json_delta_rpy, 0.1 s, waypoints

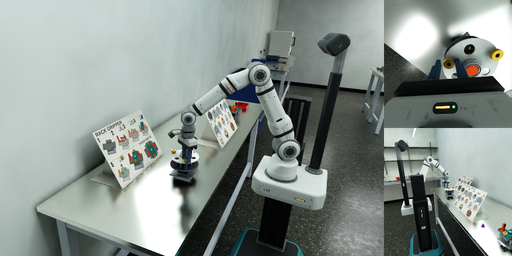R 287 -437 120, 0 -1 -100, -53 -85 1, 35. Base. Camera 1376 111 763, -84 -40 -36, -45 89 4

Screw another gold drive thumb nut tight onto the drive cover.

{"arm": {"position": {"x": -0.7, "y": -0.4, "z": -0.6}, "rotation": {"roll": 0.0, "pitch": 0.0, "yaw": 39.6}}, "base": {"forward": -0.1, "left": 0.0, "turn_left": 0.0}}
